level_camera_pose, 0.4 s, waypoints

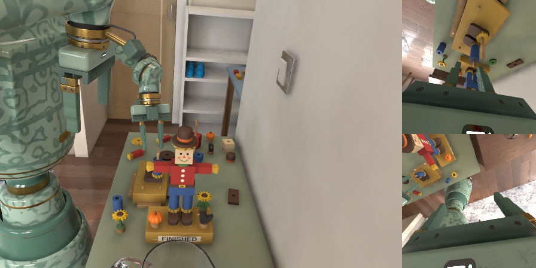R -183 241 501, -9 100 1, -12 0 -99, 110. L -106 473 774, 13 90 -42, 96 0 30, 37. Base. Camera 635, 4 48 88, 100 -8 0
R454560375491600501488500401110 L474618443513590458596500530037 B500500500

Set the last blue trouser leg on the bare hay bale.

L455623417503599488598500519045
